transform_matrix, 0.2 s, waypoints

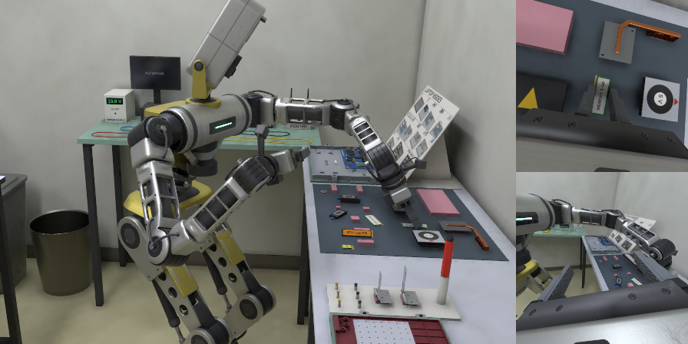R 367 -81 1010, -22 97 -8, 90 23 36, 110. L 631 180 819, 46 27 -85, 50 -86 0, 25. Base. Camera 1055 -1197 1415, -54 78 -32, 82 57 2
right matrix: -0.370 0.903 -0.219 0.367 -0.004 0.234 0.972 -0.081 0.929 0.361 -0.083 1.010; gripper: 0.110
left matrix: 0.732 0.503 0.459 0.631 0.427 -0.864 0.267 0.180 0.531 0.001 -0.847 0.819; gripper: 0.025
base: 0.000 0.000 0.000

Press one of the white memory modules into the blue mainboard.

left matrix: 0.736 0.503 0.452 0.631 0.425 -0.864 0.269 0.180 0.527 -0.006 -0.850 0.819; gripper: 0.017
